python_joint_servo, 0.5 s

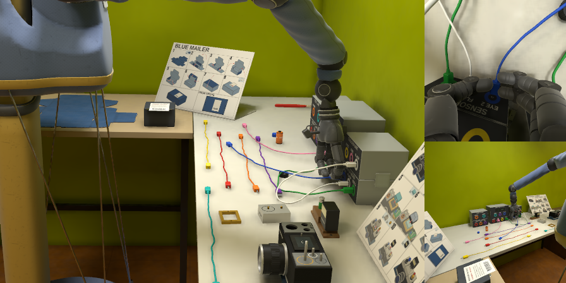R joints 95 43 -124 92 -66 -8 51, 794 -425 27, 6 -21 -98, 5 98 -20, 7, tips 0 -15 158, 15 12 159, -15 16 160. Torso joints 798. Base. Camera 90 -1874 640, 21 93 -31, 98 -22 3
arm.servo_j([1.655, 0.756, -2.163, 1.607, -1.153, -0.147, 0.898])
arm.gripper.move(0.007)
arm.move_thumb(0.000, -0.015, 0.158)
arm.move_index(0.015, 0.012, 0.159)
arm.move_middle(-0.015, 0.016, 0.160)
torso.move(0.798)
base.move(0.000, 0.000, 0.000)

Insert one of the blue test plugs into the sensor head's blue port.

arm.servo_j([1.653, 0.748, -2.160, 1.586, -1.150, -0.141, 0.886])
arm.gripper.move(0.000)
arm.move_thumb(0.000, 0.005, 0.144)
arm.move_index(0.015, -0.002, 0.150)
arm.move_middle(-0.015, -0.005, 0.149)
